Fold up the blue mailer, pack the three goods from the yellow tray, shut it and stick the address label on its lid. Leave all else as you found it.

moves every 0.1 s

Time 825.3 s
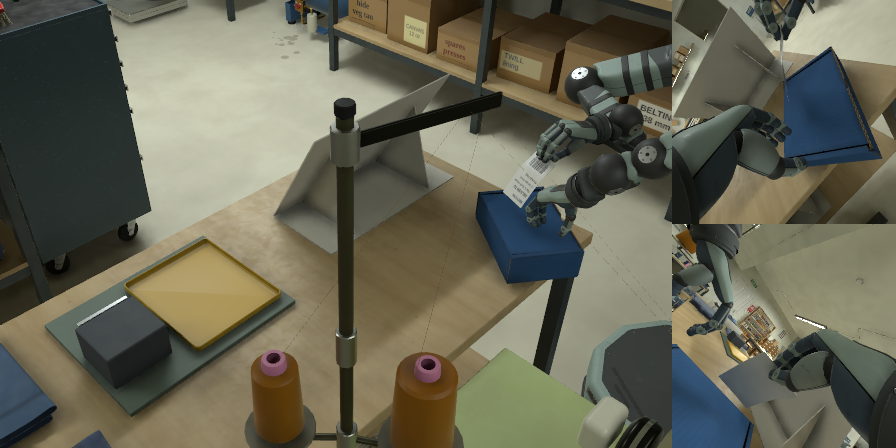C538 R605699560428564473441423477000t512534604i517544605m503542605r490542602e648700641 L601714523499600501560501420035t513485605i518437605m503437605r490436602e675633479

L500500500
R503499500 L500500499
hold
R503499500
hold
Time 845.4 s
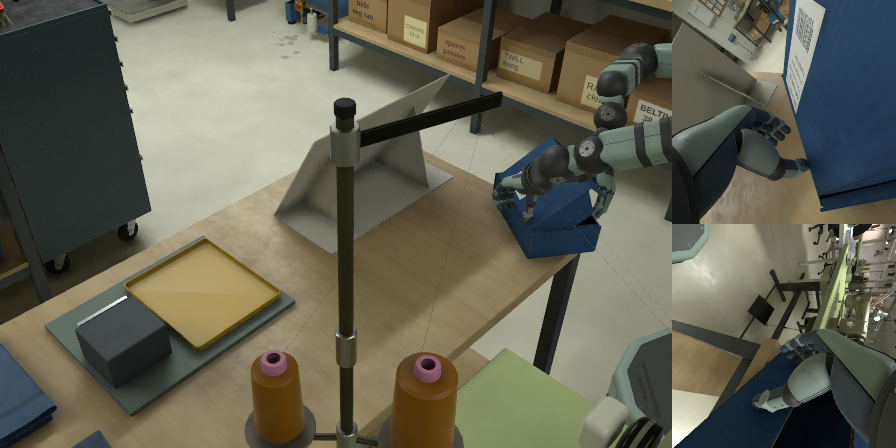C538 R633738571444582493534515407065t513500605i518577605m503578605r490579602e683691653 L591728553500600501544501410040t513487605i518434605m503434605r490434602e660649501

R474500493t500506501i500497501r499501500 L477488494
R476500494t500503500i500499500 L477477493t503499500i500499500m500499500r500499500
R477499494t499499500 L477468484500497501500t501502500
R477498494 L479467474500493501500t498503500
R477499494i500502500m500501500 L488469466501490501500t498504500i500499500m500499500r500499500
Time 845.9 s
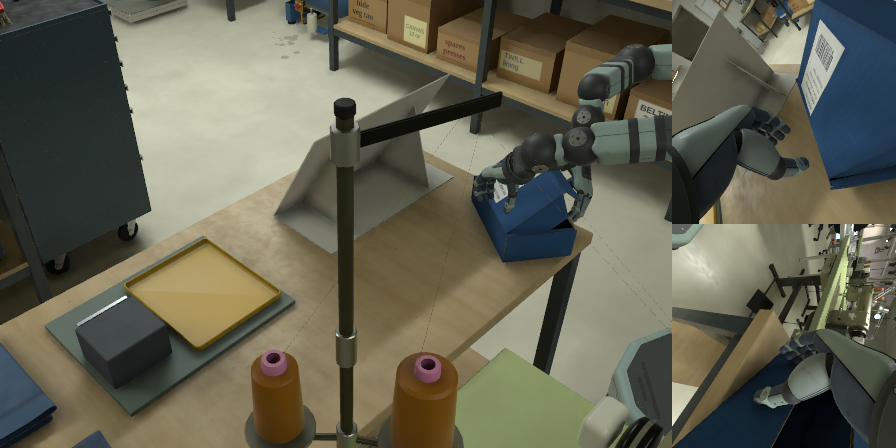C538 R620738568444582493534515407060t514503605i518576606m503577605r490580602e678688645 L579715544499600501549502413041t514487605i518433605m503433605r489433602e659652503

R478500494t499498499e490489482 L500473463501489501500t498503500
R481500494e491486484 L515476461501487501500
R484499495t499501500i500499500e492486485 L527479462501486501500t499502500i500499500m500499500r500498500
R488499497t499500500e493488487 L536485463501485501500t500502500i500498500m500498500
R491499498500500501500i499500500 L539491466501485501500
